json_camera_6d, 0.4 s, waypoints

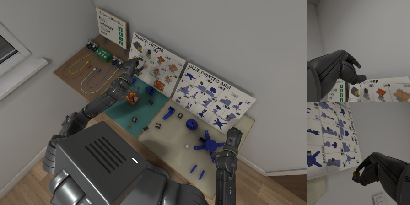R 432 155 849, 71 -17 69, -10 -99 -14, 4, tips 13 28 104, 13 52 105, 6 37 54, -8 35 48, -18 35 44. L -60 -197 828, 57 -35 74, 7 92 38, 13, tips 13 -21 105, 13 -58 106, 5 -36 62, -9 -34 55, -18 -33 50. Base. Camera 1049, -4 -43 -90
{"right": {"position": [0.432, 0.155, 0.849], "rotation": [-0.702, -0.029, 0.712, -0.097, -0.986, -0.137], "gripper": 0.004, "thumb": [0.013, 0.028, 0.104], "index": [0.013, 0.052, 0.105], "middle": [0.006, 0.037, 0.054], "ring": [-0.008, 0.035, 0.048], "little": [-0.018, 0.035, 0.044]}, "left": {"position": [-0.060, -0.197, 0.828], "rotation": [0.817, 0.164, -0.552, 0.072, 0.922, 0.380], "gripper": 0.013, "thumb": [0.013, -0.021, 0.105], "index": [0.013, -0.058, 0.106], "middle": [0.005, -0.036, 0.062], "ring": [-0.009, -0.034, 0.055], "little": [-0.018, -0.033, 0.050]}, "base": [0.000, 0.000, 0.000]}

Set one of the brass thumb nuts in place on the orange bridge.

{"right": {"position": [0.431, 0.154, 0.850], "rotation": [-0.701, -0.028, 0.713, -0.097, -0.986, -0.135], "gripper": 0.000, "thumb": [0.013, 0.035, 0.102], "index": [0.014, 0.046, 0.103], "middle": [0.006, 0.037, 0.054], "ring": [-0.008, 0.035, 0.049], "little": [-0.017, 0.034, 0.044]}, "left": {"position": [-0.061, -0.198, 0.828], "rotation": [0.817, 0.163, -0.553, 0.073, 0.922, 0.379], "gripper": 0.013, "thumb": [0.013, -0.022, 0.105], "index": [0.013, -0.057, 0.106], "middle": [0.005, -0.037, 0.061], "ring": [-0.009, -0.034, 0.055], "little": [-0.018, -0.033, 0.049]}, "base": [0.036, 0.092, -0.083]}
